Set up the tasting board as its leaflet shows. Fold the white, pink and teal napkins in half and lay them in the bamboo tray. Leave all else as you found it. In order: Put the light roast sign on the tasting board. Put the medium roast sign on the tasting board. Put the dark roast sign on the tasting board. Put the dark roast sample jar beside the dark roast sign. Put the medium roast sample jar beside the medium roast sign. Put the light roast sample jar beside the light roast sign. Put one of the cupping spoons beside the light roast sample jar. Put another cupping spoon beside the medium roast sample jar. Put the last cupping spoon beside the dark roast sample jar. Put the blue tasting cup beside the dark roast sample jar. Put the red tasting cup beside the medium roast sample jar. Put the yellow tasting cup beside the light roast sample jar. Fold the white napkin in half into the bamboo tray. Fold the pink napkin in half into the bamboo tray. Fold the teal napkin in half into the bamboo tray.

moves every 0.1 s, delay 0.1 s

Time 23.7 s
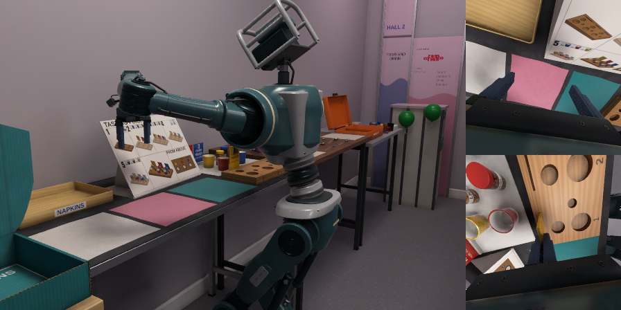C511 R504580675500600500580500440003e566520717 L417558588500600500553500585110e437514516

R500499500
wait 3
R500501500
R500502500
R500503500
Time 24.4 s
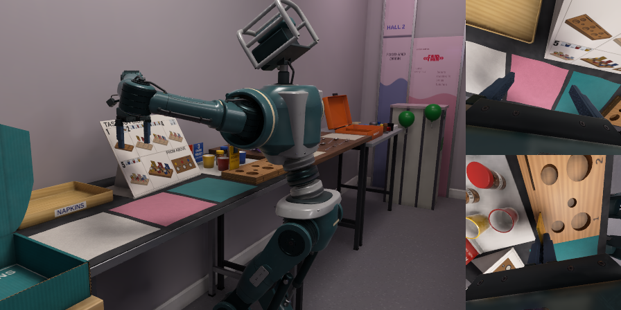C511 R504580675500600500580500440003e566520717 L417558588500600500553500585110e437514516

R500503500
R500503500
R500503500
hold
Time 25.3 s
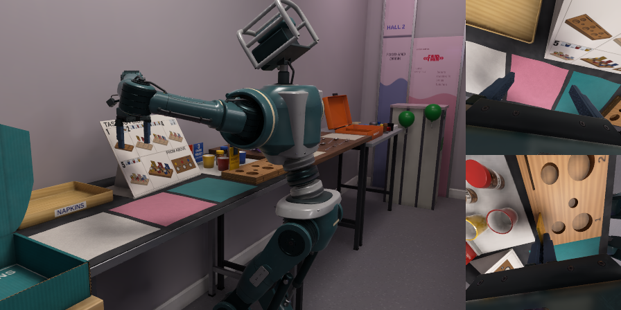C511 R504582675500600500580500440003e566521717 L417558588500600500553500585110e437514516

R500505500
R500505500
R500505500
R500504500
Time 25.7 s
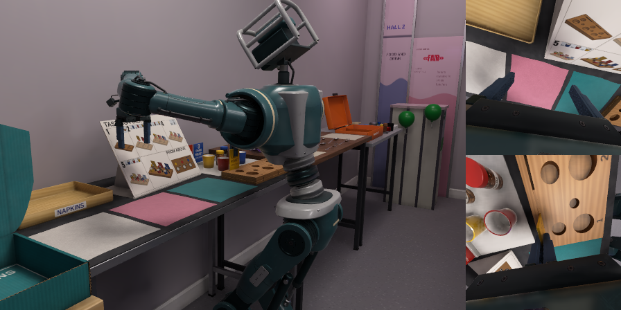C511 R504584675500600500580500440003e566522717 L417558588500600500553500585110e437514516

R499503500
hold
hold
R500502500
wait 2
R500503500
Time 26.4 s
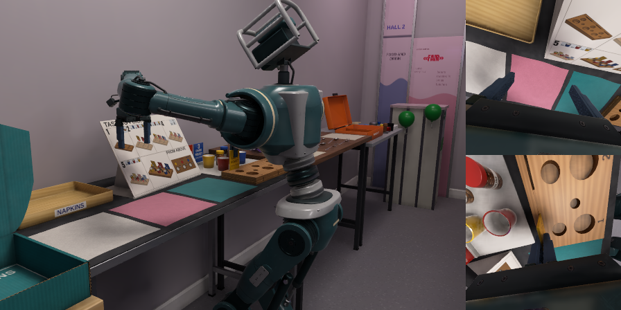C511 R504585675499600500580500440003e566522717 L417558588500600500553500585110e437514516

R500504500
R500505500
hold
R500506500
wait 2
R500505500
R500503500
R500501500
R500499500
R500498500
R500497500
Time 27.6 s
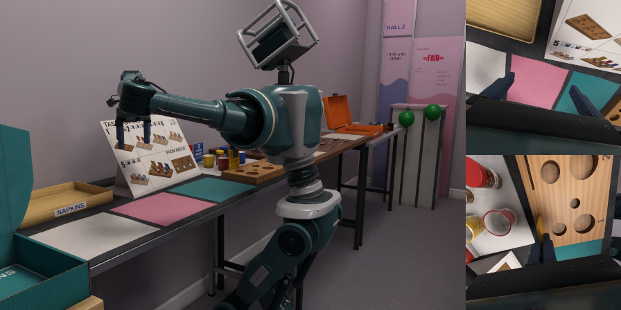C511 R504585675500600500580500440003e566522717 L417558588500600500553500585110e437515516

hold
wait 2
R500501500
hold
R500502500
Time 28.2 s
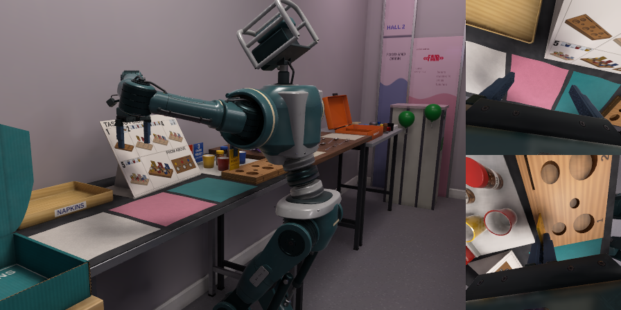C511 R504584675500600500580500440003e566522717 L417558588500600500553500585110e437514516

R500502500
R500502500
hold
hold
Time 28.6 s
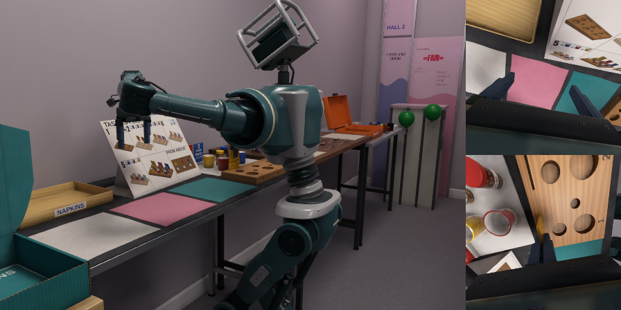C511 R504585676500600500580500440003e566522717 L417558588500600500553500585110e437514516

R500501500500500500519
hold
hold
hold
hold
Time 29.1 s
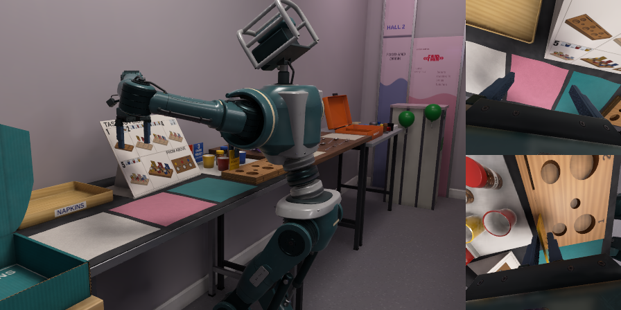C511 R504585676500600500580500440021e566522718 L417558588500600500553500585110e437514516

hold
hold
hold
hold
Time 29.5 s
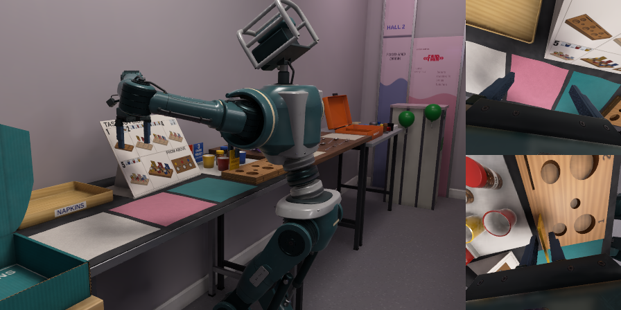C511 R504585676500600500580500440022e566522717 L417558588500600500553500585110e437514516

hold
R500496500
R500492500
R500487500
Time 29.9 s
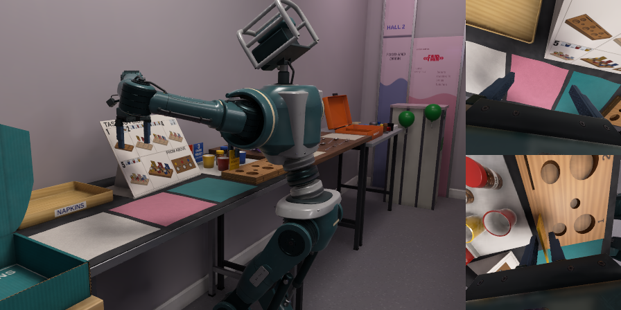C511 R504584675500600500580500440022e566522717 L417558588500600500553500585110e437514516

R500481500500500500503
R499475500
R497473502e499485497
R489479507e495489498
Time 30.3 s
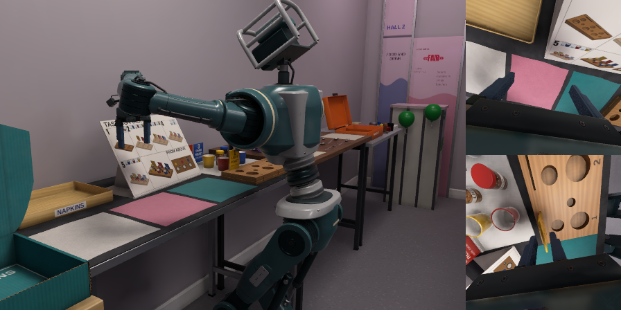C511 R504576675499600500580500440025e566519717 L417558588500600500553500585110e437514516

R482487513e490494498
R476495517500499499500
R472498519500499500503
R471500520
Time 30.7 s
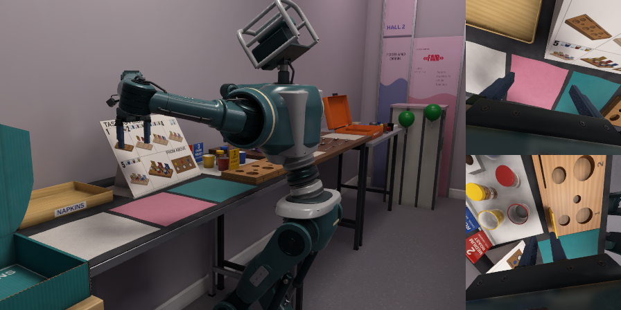C511 R496570681500600500580500440025e562516716 L417558588500600500553500585110e437514516

R471500520
R471501520501499500500
R471500520
R471500520
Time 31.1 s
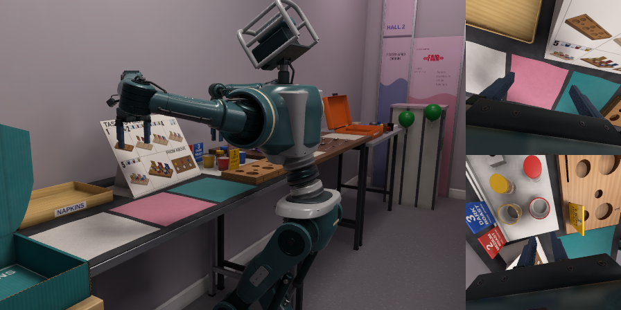C511 R484570690500600500581500441028e554516715 L417558588500600500553500585110e437514516

R471500520500500501503
R470500520
R470500520500499500500
R471500520
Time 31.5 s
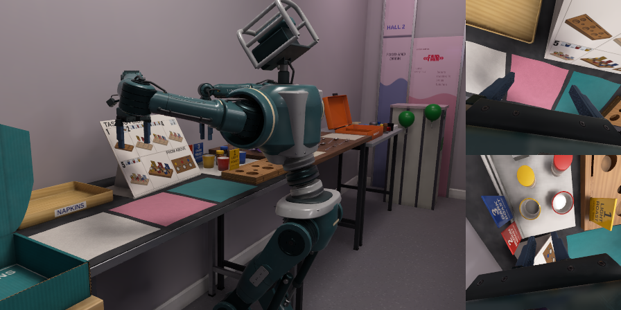C511 R471570699500600500581500441031e545517713 L417558588500600500553500585110e437514516

R471500520501499501500
R473501519
R475503517
R481505513
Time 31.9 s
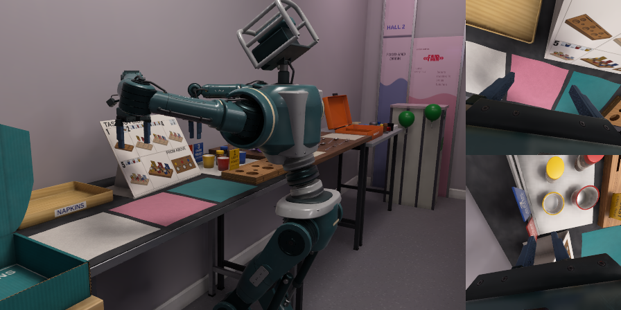C511 R459570708500600500582499443031e534518708 L417558588500600500553500585110e437514516

R488508509
R494509505
R498507501
hold
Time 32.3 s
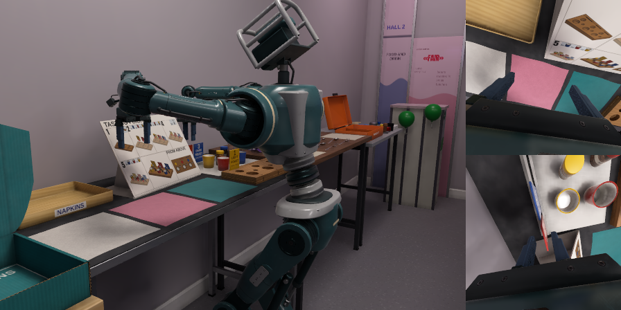C511 R453573712500600500582500443031e528520705 L417558588500600500553500585110e437514516

R500501500
hold
hold
R500502500500500500497
R500505499500500500496
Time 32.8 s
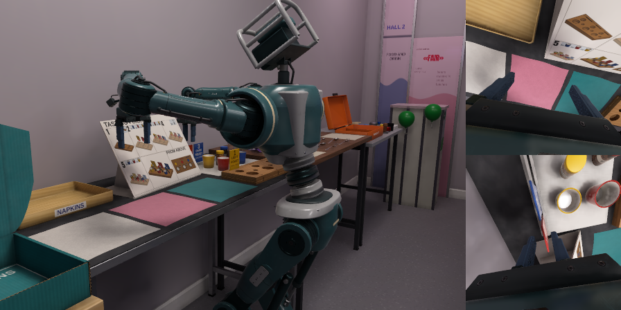C511 R453574712500600500582500443031e528520706 L417558588500600500553500585110e437514516

R500509499
R500512499e500501500
R500513499
R499513499500500500495
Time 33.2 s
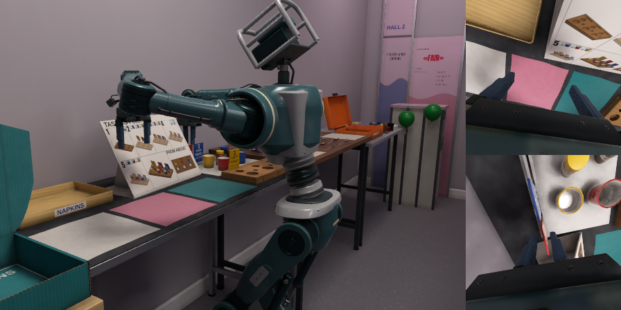C511 R453578712500600500582500443027e528521706 L417558588500600500553500585110e437514516

R500514499
R499512499
R500509499
R500506499
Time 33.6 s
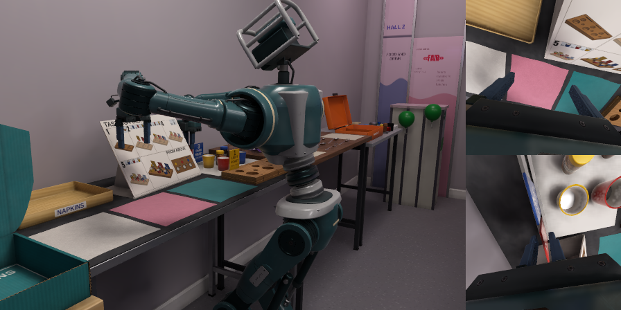C511 R453583711500600500582500443022e527523706 L417558588500600500553500585110e437514516

R500503500
hold
hold
hold
R500500500500500500494
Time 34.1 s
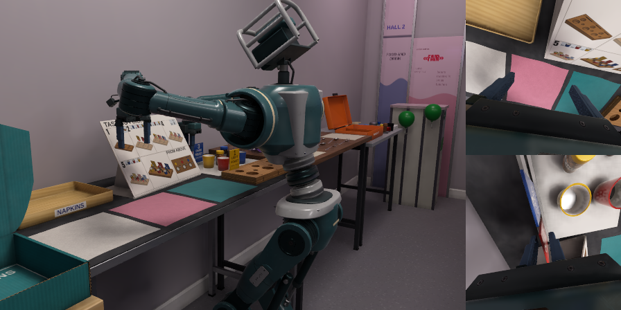C511 R453585711500600500582500443022e527524706 L417558588500600500553500585110e437514516

hold
R500500500500500500494
R500500500500500500494
hold
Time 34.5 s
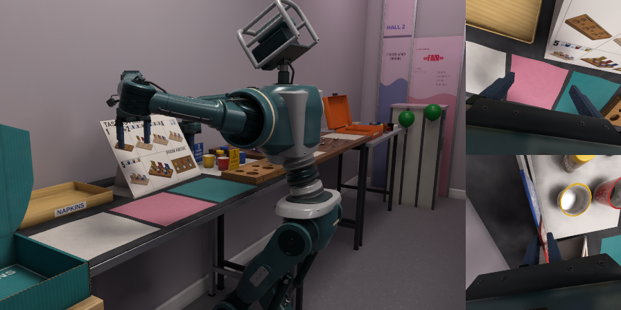C511 R453585711500600500582500443011e527524706 L417558588500600500553500585110e437514516

R500500500500500500497
hold
R500500500500500500497
hold
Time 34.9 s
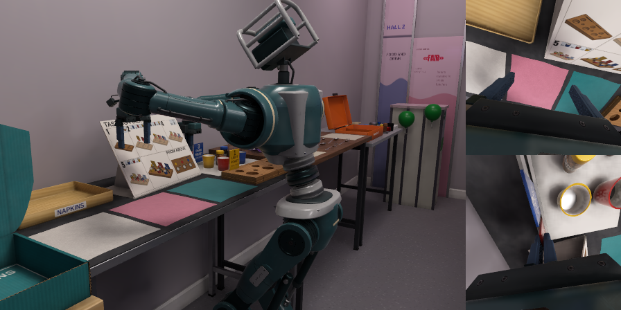C511 R453585711500600500582500443004e527524706 L417558588500600500553500585110e437514516

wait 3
R500497499500500500504
R500493499
R500488500
R500483500
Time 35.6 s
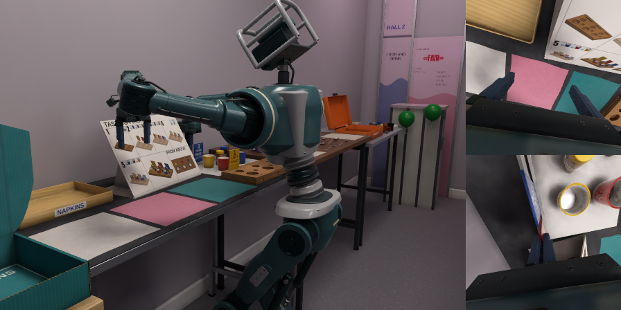C511 R453584711500600500582500443003e527523706 L417558588500600500553500585110e437514516

R500477500
R499473500
R500471500
R500470499
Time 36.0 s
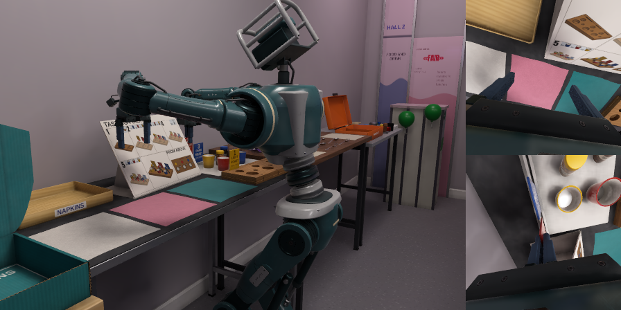C511 R452574711500600500582500443003e527519705 L417558588500600500553500585110e437514516

R501471499
R504475500
R510480500
R515486499
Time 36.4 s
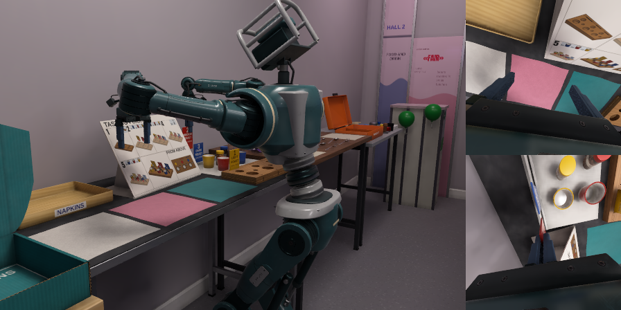C511 R453563711500600500582500443003e528514704 L417558588500600500553500585110e437514516

R522493498
R526497497
R529500497
R529501497
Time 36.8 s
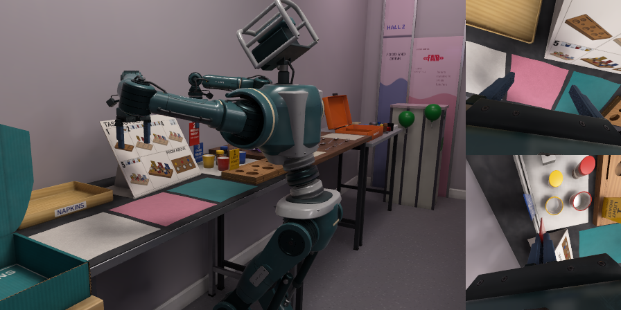C511 R462558710500600501582500443003e537512709 L417558588500600500553500585110e437514516

R530501497499501500500
R530501497
R531502497
R530502497
